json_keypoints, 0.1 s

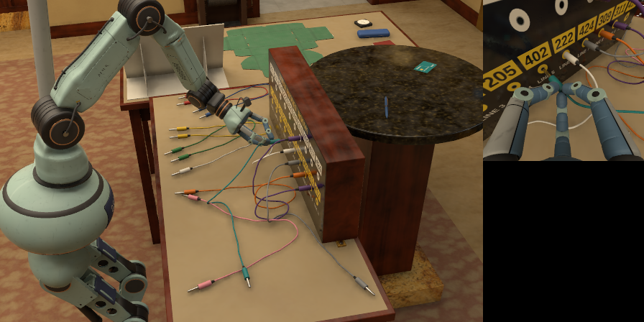R 565 41 103, 71 -51 -49, -71 -48 -52, 7, tips 0 -17 147, 9 1 145, -8 1 145. Base. Camera 280 -1403 1085, 11 80 -58, 98 -17 -4
{"arm": {"points": [480.5, 102.2, 161.9, 574.8, 47.5, 110.0, 556.0, 34.6, 96.3], "thumb": [0.0, -16.7, 147.3], "index": [8.7, 1.0, 144.7], "middle": [-8.3, 1.5, 144.8]}, "base": [0.0, 0.0, 0.000]}

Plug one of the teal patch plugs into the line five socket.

{"arm": {"points": [492.5, 102.5, 162.9, 584.5, 46.3, 109.3, 570.4, 36.6, 99.0], "thumb": [0.0, -15.4, 146.9], "index": [-6.0, -1.9, 136.9], "middle": [4.9, -1.6, 137.6]}}
